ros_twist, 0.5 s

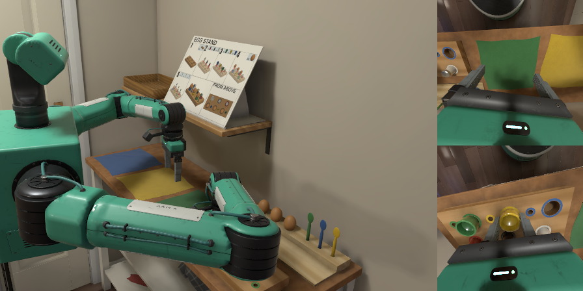R 512 -126 63, 0 0 -100, -22 97 0, 43. L 460 199 178, 0 0 -100, 0 100 0, 110. Base. Camera 116 -977 741, 38 86 -35, 92 -39 3

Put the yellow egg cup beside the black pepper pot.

right_twist: {linear: {x: 0.000, y: 0.001, z: -0.007}, angular: {x: 0.00, y: 0.00, z: 0.00}}
right_gripper: {position: 0.036}
left_twist: {linear: {x: 0.000, y: 0.000, z: 0.000}, angular: {x: 0.00, y: 0.00, z: 0.00}}
left_gripper: {position: 0.110}
cmd_vel: {linear: {x: 0.000, y: 0.000}, angular: {z: 0.000}}
